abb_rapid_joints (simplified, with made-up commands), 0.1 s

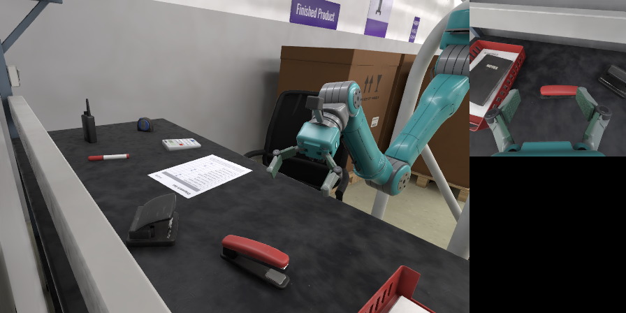R joints -39 37 97 17 -82 165, 876 547 180, 42 70 -58, 86 -51 0, 95. Camera 961 1018 407, 6 -93 -36, -99 -9 6
MoveAbsJ [-38.8,37.2,97.4,16.7,-82.2,165.2], v10, fine, tool0;
g_MoveTo 95.4;

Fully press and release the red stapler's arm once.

Stop;
